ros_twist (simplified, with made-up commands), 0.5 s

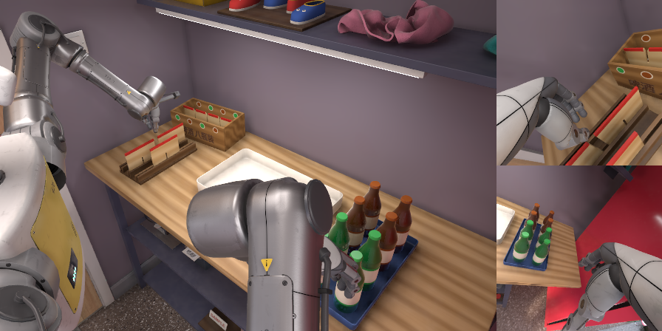R 482 -277 1215, 0 0 -100, 100 0 0, 104, tips 9 -10 133, 25 112 135, 7 113 135, -11 113 131. L 360 693 997, 0 5 -100, 24 -97 -5, 18, tips 16 -33 134, 26 -68 135, 7 -67 135, -11 -44 71. Base. Camera 302 -557 1694, 26 76 -60, 94 -34 -2

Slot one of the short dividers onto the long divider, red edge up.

right_twist: {linear: {x: 0.000, y: 0.000, z: 0.000}, angular: {x: 0.00, y: 0.00, z: 0.00}}
right_gripper: {position: 0.104}
right_thumb: {thumb_x: 0.000, thumb_y: 0.000, thumb_z: 0.000}
right_index: {index_x: 0.000, index_y: 0.000, index_z: 0.000}
right_middle: {middle_x: 0.000, middle_y: 0.000, middle_z: 0.000}
right_ring: {ring_x: 0.000, ring_y: 0.000, ring_z: 0.000}
left_twist: {linear: {x: -0.001, y: -0.125, z: -0.011}, angular: {x: 0.00, y: 0.00, z: 0.48}}
left_gripper: {position: 0.018}
left_thumb: {thumb_x: 0.000, thumb_y: 0.000, thumb_z: 0.000}
left_index: {index_x: 0.000, index_y: 0.000, index_z: 0.000}
left_middle: {middle_x: 0.000, middle_y: 0.000, middle_z: 0.000}
left_ring: {ring_x: 0.000, ring_y: 0.000, ring_z: 0.000}
cmd_vel: {linear: {x: 0.000, y: 0.000}, angular: {z: 0.000}}
